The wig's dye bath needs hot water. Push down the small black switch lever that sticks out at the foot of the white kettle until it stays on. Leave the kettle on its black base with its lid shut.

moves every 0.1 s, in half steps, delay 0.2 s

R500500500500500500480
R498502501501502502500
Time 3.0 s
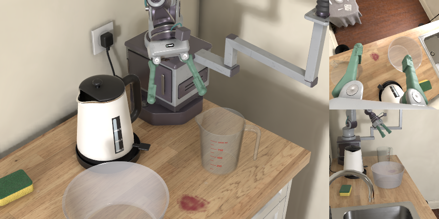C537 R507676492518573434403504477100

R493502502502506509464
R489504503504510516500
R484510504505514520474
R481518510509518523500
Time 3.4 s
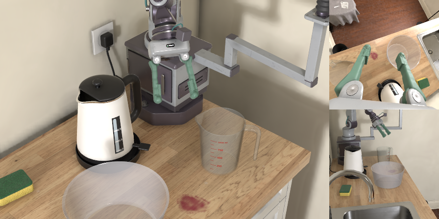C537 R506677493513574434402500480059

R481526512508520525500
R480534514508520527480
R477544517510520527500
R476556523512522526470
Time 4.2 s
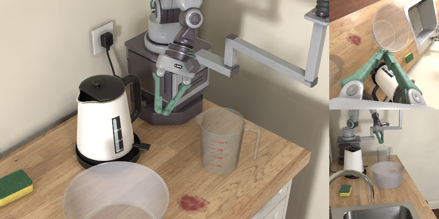C537 R497694500467580450406465505000

R481586559521518513500
R483586562524518510500
R482586564525518506500
R483580562524516504500
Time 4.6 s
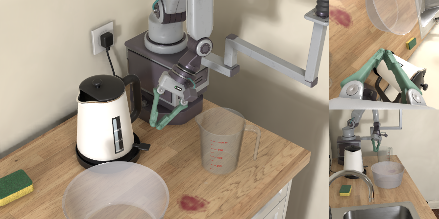C537 R493713512451581469413452511000

R486572556520514501500
R487562546516512500500
R487552536515510499500
R489540526512508501500
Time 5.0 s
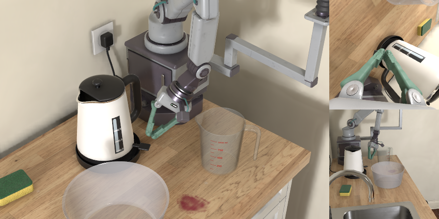C537 R490729525447584488416448513000

R491530518508506500500
R495518511
hold
hold
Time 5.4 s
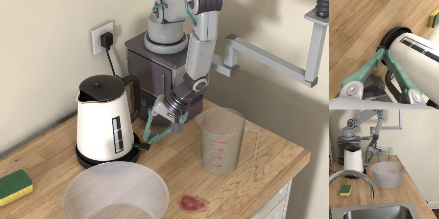C537 R488738530446584497416447514000

R500500500
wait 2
R498502501
R494504501
R492506500
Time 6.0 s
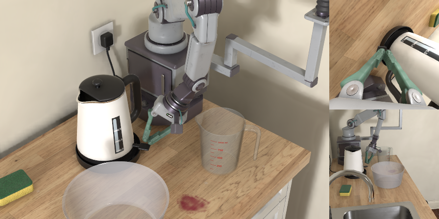C537 R488738530446584497416447514000

R492506500
R491506502
R491508502
R491508502
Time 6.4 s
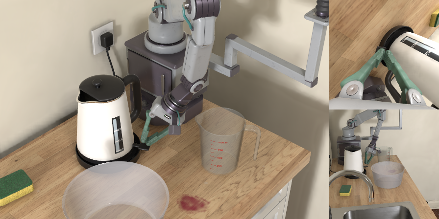C537 R486739530446584497416447514000

R494510501
R496510499
R498510500
R498510500
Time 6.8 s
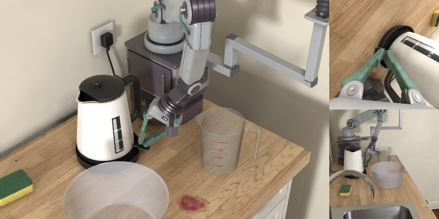C537 R484741531446584497416447514000

R500512500
R500500500
R500496500
hold
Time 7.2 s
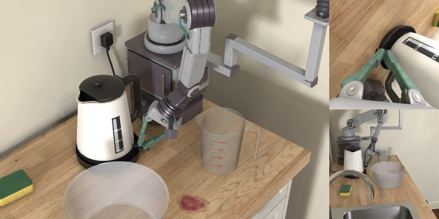C537 R484743531446584497416447514000

hold
hold
hold
R500510500
R500516500
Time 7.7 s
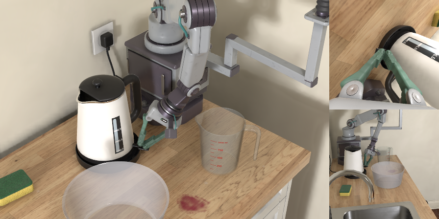C537 R484742531446584497416447514000

R500514500
hold
hold
R500500500
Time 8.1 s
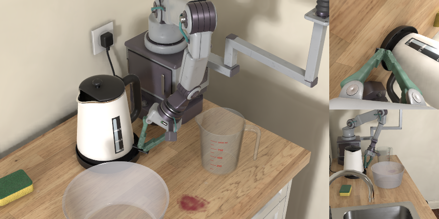C537 R484745531446584497416447514000

R500498500
R500490500502502500500
R502478499
R507464498
R509454498502500500535
R513448497504502499500
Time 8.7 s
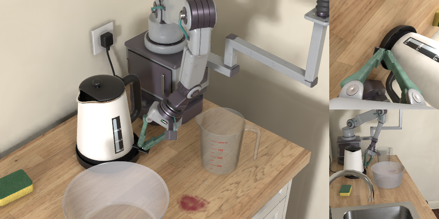C537 R484742530446584498417447514000

R517446496503502497540
R524448496503502497540
R528452496503502495540
R529462499502500492540
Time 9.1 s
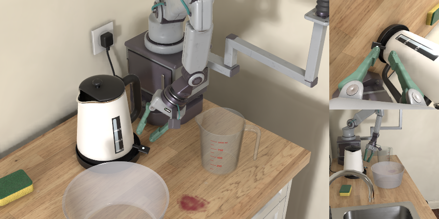C537 R487731530447585500416448514034

R525472500500500492530
R519480498501500494500
R513488499501500496500
R506494499
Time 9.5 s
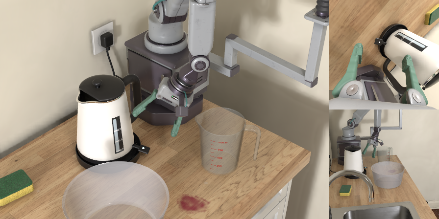C537 R492723529451587501414451514099

hold
R500500500
hold
hold
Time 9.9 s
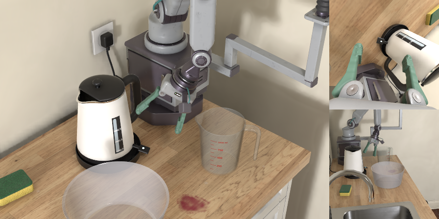C537 R495721529453588501412454513100

hold
hold
hold
hold
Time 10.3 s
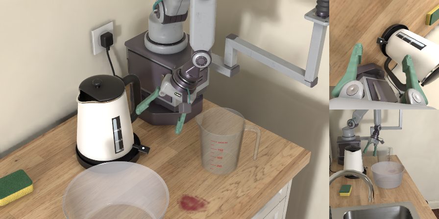C537 R495721529453588501413453513100

hold
hold
hold
hold
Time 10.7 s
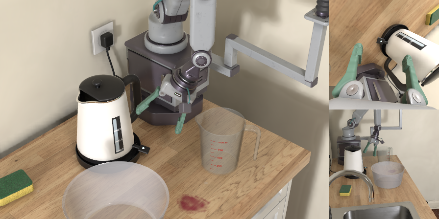C537 R495721529453588501413453513100

done
